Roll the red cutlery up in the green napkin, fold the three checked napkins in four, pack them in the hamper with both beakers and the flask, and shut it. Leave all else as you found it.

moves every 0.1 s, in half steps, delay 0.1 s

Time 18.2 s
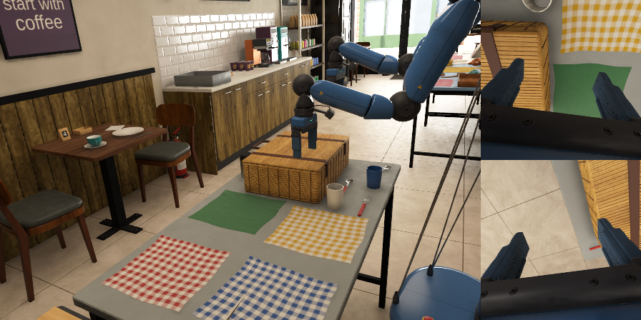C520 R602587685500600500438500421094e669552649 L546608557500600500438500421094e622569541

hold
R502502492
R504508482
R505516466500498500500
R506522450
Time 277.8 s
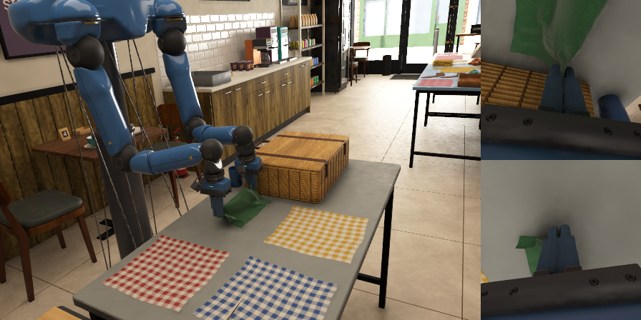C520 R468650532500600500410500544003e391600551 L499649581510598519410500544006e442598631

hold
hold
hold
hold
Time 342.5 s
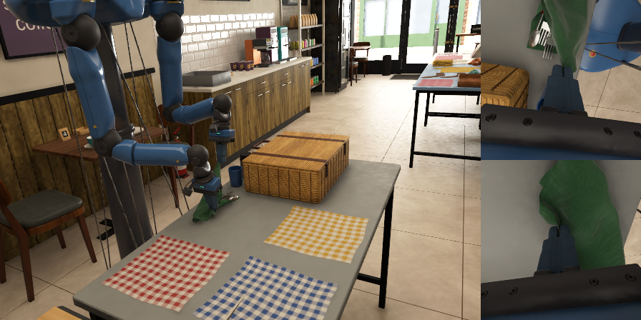C520 R462656558512597523413499549002e376586555 L469627598491598482412501548002e415585659

hold
hold
R496490501 L496502499
R493482505 L494506501
R491478506 L491506502
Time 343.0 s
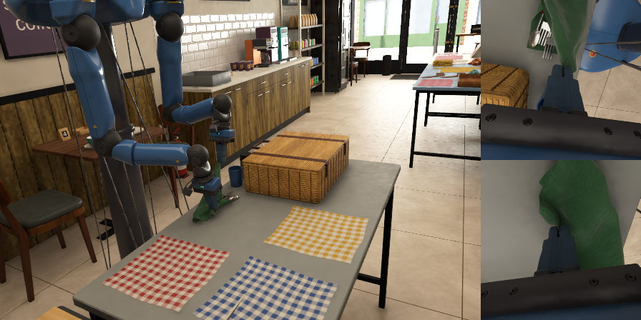C520 R461655558512597523413499549002e375586556 L469627597491598482412500548002e415585659

R491476506 L489506502
R491478506 L492506500
R491482504 L494504501
R496490501 L496502501
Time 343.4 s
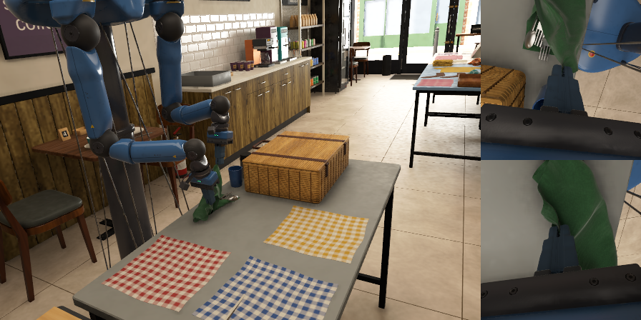C520 R459651560512597523413500549002e373587556 L467629598491598482413501548002e414585661

R500496500
hold
hold
hold
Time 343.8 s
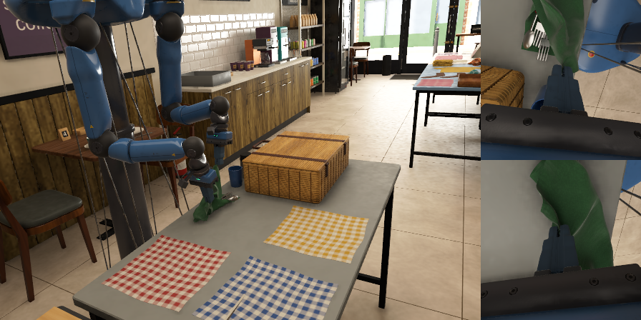C520 R459649560512597523413499549002e372587556 L466629598491598482412501548002e413585661

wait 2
R491492504 L491502506
R482484508 L481506512
R473478513 L472510517
R468476516 L467512520
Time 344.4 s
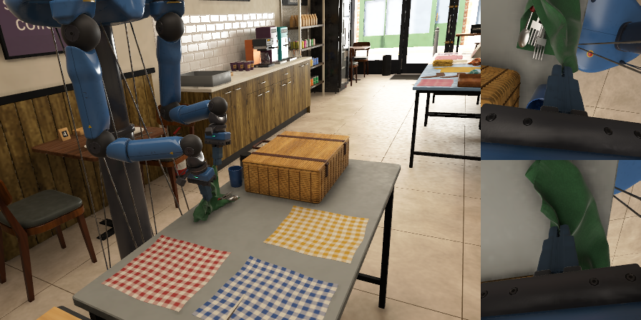C520 R456647561512597523413499549002e370586556 L464630600491598482412501548002e411585663

R466480515 L465514519
R464486515 L468518518
R464492517 L470522518
R464496517 L472524517
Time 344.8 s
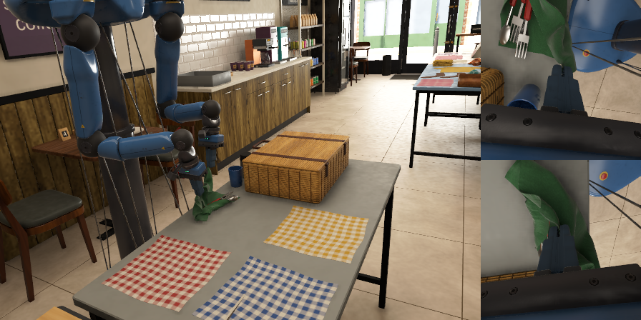C520 R448643564512597523413500549002e363586557 L456634604491598482412501548002e406582669

R462502516 L474526515
R462506516 L474528515
R464510517 L474528515
R464514515 L475528513
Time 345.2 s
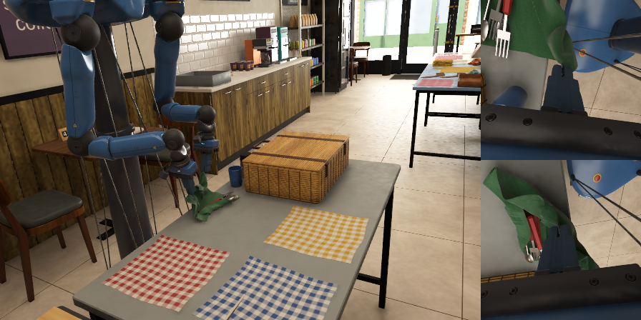C520 R440644568512597523413500549002e354584556 L451640607491598482412501548002e401580675

R467518513 L477530512
R471522512 L481532510
R473524513 L484532509
R475526511 L486532507
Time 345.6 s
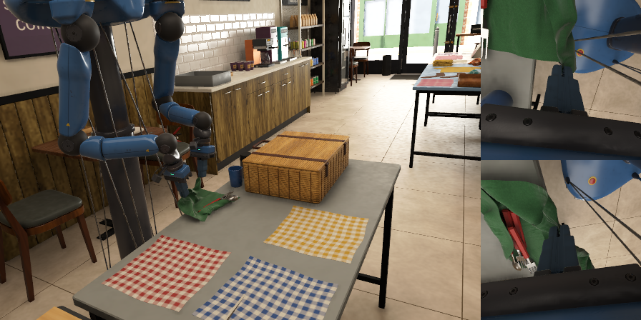C520 R433648571512597523413499549002e347583555 L446647610491598482412501548002e399578680

R476528509 L486532509
R477528512 L486532509
R481522510 L489528506
R484518507 L491522504
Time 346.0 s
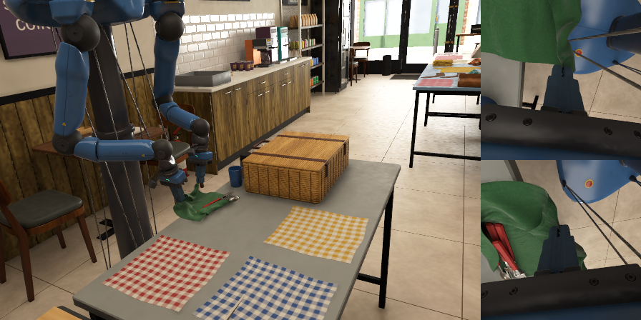C520 R427655574512597523413500549002e343581553 L443655612491598482412501548002e399577682

R491510502 L495510503
hold
hold
L500500500
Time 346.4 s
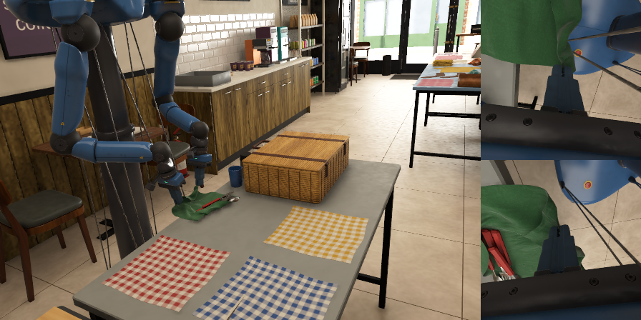C520 R426656574512597523413499549002e342581552 L442656612491598482412501548002e399576683

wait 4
R500500500500500500522 L500500500500500500522
hold
hold
hold
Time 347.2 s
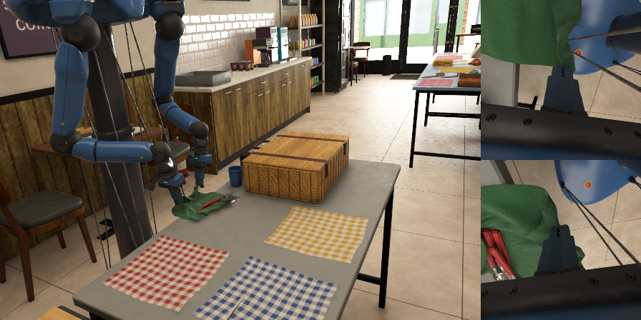C520 R426656574512597523413499549002e342581552 L442656612491598482412501548002e399576683

hold
hold
R500494500 L500496500
R500484500 L500486500
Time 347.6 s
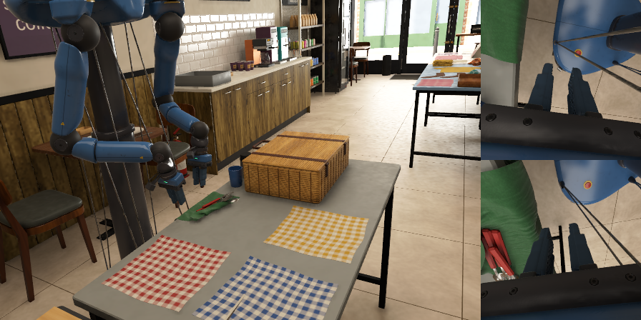C520 R426656574512597523413499549024e342581552 L442656612491598482412501548024e399576683

R500472500500500500504 L500474500500500500504
R500458500 L500462500
R505450495498500502507 L505454497500500500507
R520448482495500503500 L514450491
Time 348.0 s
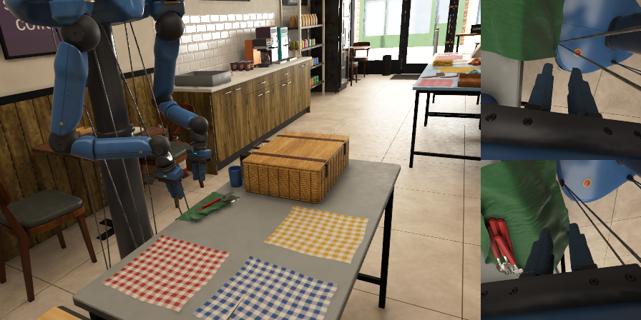C520 R426649574512597523413499549027e341580552 L442649612491598482412501548024e399576684

R535452471493500505500 L528450483502500500503
R546460459489500506503 L542456476502500498500
R553468452486500507505 L553464470504500499500
R555470450486500507500 L558468467504500499500
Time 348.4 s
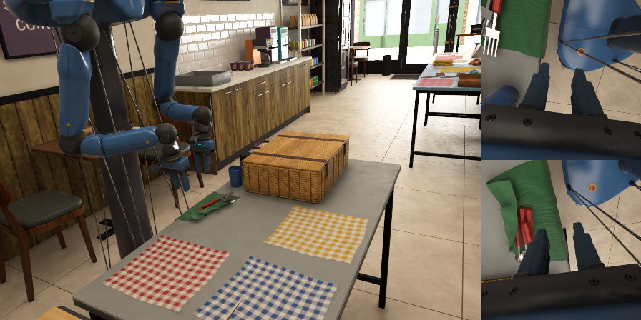C520 R434639567509598516413500549036e348583555 L449639608491598483412501548032e400578679

R554468450488500508500 L558468467505500497503
R551468452488500508500 L554468468
R549470453486500507503 L549470472502500498500
R543474460489500506500 L542474476502500498500
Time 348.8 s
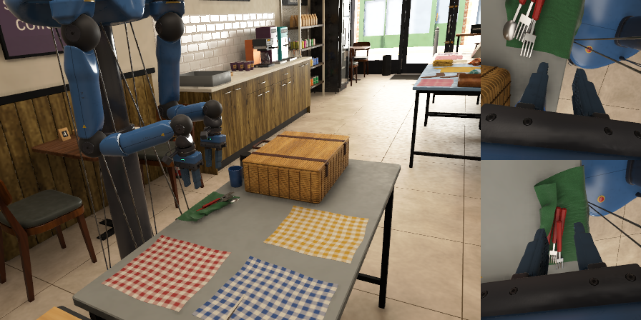C520 R446632556503600507413499549039e364586556 L462632601493599486412501548035e409583667

R535480469491500504500 L535480481502500498500
R525486479493500503500 L523486487502500498500
R513492486496500501500 L514492493
R505496495 L505496497
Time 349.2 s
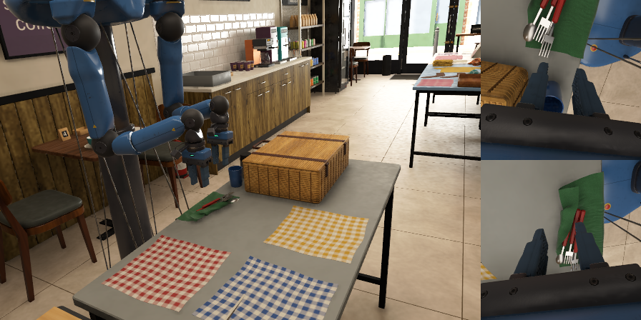C520 R453628549500600501413499549039e375586556 L468628597494599488412500548035e416585660

R500498500
hold
hold
hold
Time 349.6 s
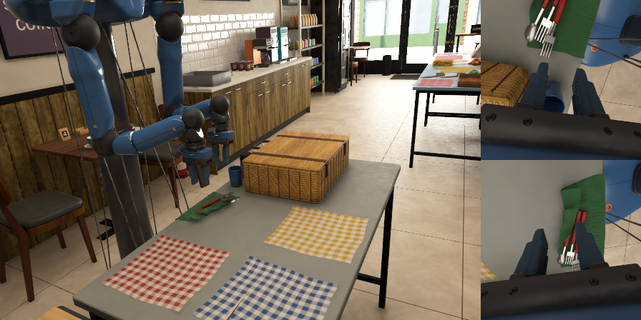C520 R453628549500600500413500549039e376586556 L469628597494599488412501548035e416586659

hold
hold
hold
hold
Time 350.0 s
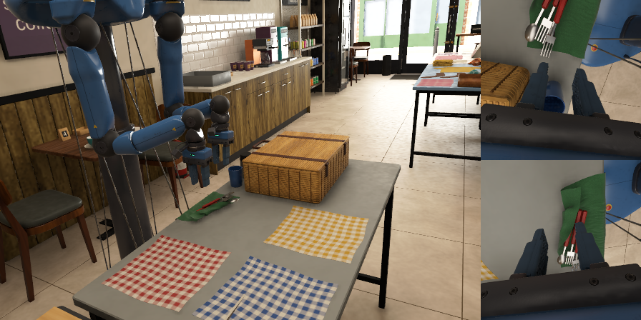C520 R454628549500600500413500549039e376586556 L469628597494599488412501548035e416586659

hold
hold
hold
hold
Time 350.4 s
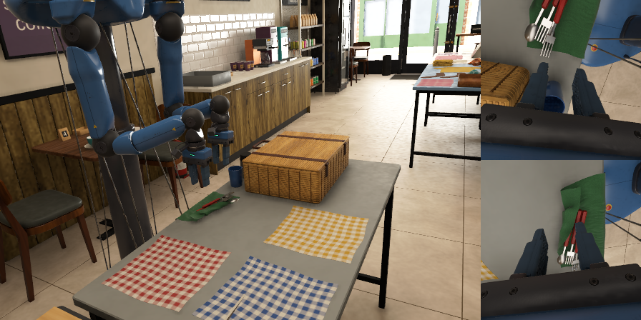C520 R453628549500600500413500549039e376586556 L469628597494599488412501548035e416586659

hold
hold
hold
hold
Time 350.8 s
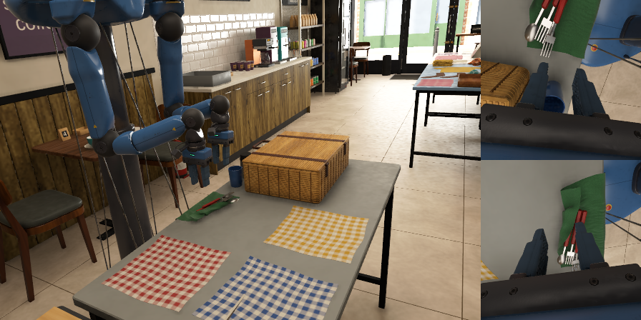C520 R453628549500600500413500549039e376586556 L469628597494599488412501548035e416586659

hold
hold
R496506501500500500497 L504504501505502497497
R489516504 L508510502512502492500
R480528506 L512514501519502490500
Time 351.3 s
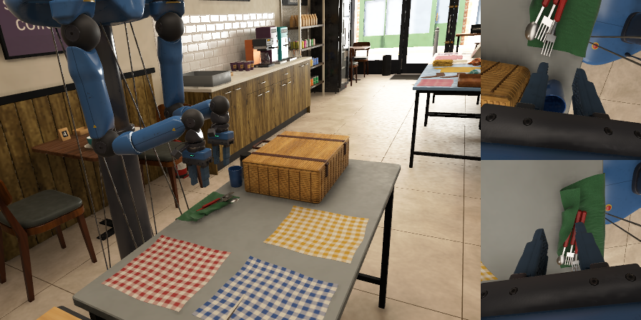C520 R453629549500600500413500549039e375586556 L469629597495599490413501549035e417586659

R474534507500500500483 L516518501521502486500
R472540506 L520522504526504485500
R470542508500500500491 L520522504526504485480
R469542510 L520524502526502483500
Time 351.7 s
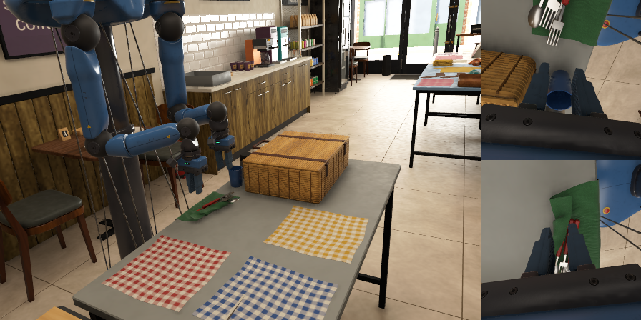C520 R447637551499600500413499549015e369586556 L473633598506600508414501551025e421586656

R469542510500500500494 L520526502526502483489
R470544508 L520528504526504483500
R472542506500500500495 L522534505526504485495
R476540507 L518542504521504488500
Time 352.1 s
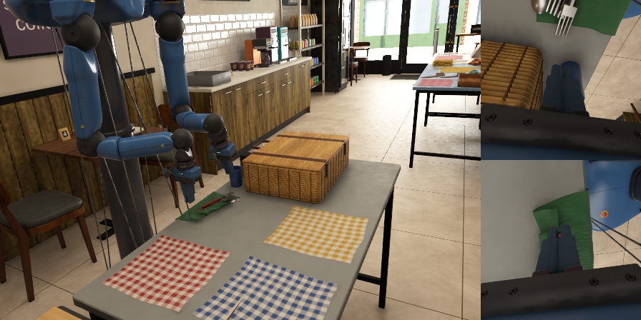C520 R441647553499600500413499549000e362586556 L477639598519594528415501553000e425586651

R483538505 L512544502516502491500
R489536504 L507544504
R495530503 L505544503502500498500
R498526502 L503546505
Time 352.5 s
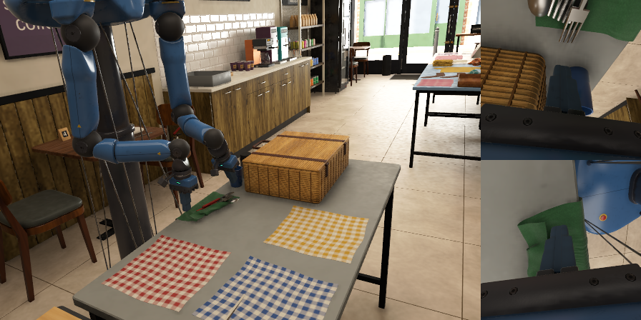C520 R437656554499600500413499549000e359585556 L480651599524590537416500554000e428586646

R500524500 L502542502
R500520500 L500534502
R500516500 L500524500
L500512500
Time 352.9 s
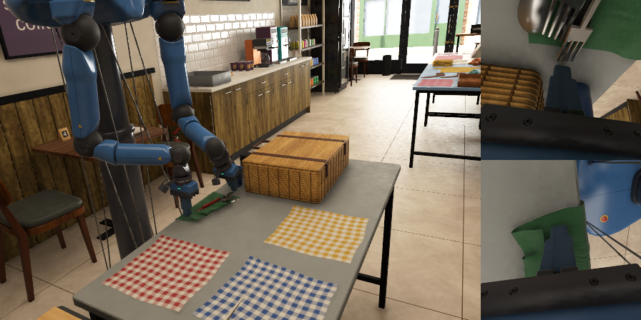C520 R437660554499600500413499549000e359585556 L480658600524590537416500554000e428586646

R500502500
hold
hold
R509500494 L498500498
R517500489 L497500495
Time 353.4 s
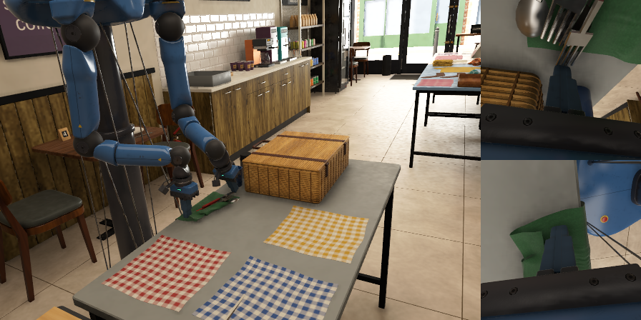C520 R438661553500600500413500549000e360586556 L480659599524590537416500554000e428586645

R521500486 L495500495
R524498485 L495500495
R526498485 L495498495
R525500487 L495498495
